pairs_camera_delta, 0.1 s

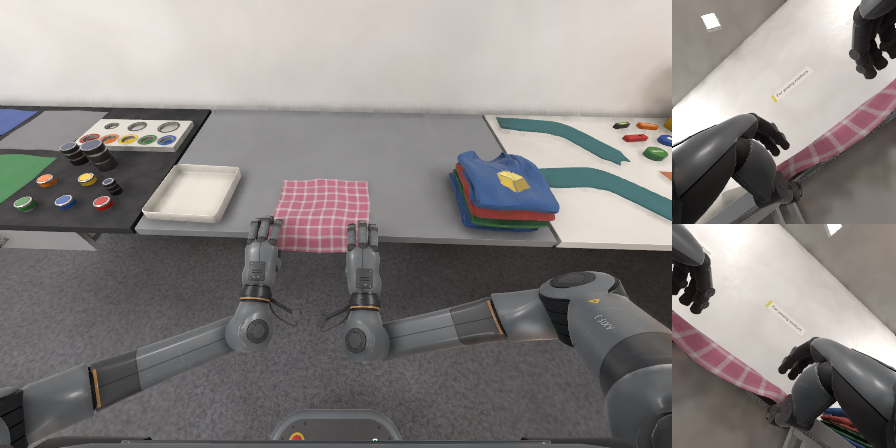R 47 39 635, 4 -48 88, 1 -88 -48, 49, tips 17 16 124, 27 80 125, 6 82 125, -15 79 121. L -143 28 651, 4 -48 88, -2 88 48, 50, tips 17 -15 124, 27 -81 125, 6 -82 125, -16 -80 121. Base. Head 0 50. Camera 1295, 0 -64 -77

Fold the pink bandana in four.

R: position x=-1 y=+1 z=-5 rotation rx=+0.1 ry=+0.0 rz=+0.0 grip=-7 thumb thumb_x=+0 thumb_y=+1 thumb_z=+0 index index_x=+0 index_y=-4 index_z=+0 middle middle_x=+0 middle_y=-5 middle_z=+0 ring ring_x=+0 ring_y=-2 ring_z=+0 | L: position x=-1 y=+2 z=-7 grip=-7 thumb thumb_x=+0 thumb_y=-9 thumb_z=-1 index index_x=+0 index_y=+6 index_z=-1 middle middle_x=+0 middle_y=+4 middle_z=-1 ring ring_x=+0 ring_y=+5 ring_z=+0 | base forward=+0 left=+0 turn_left=+0.0 | head pan=+0.0 tilt=-0.1
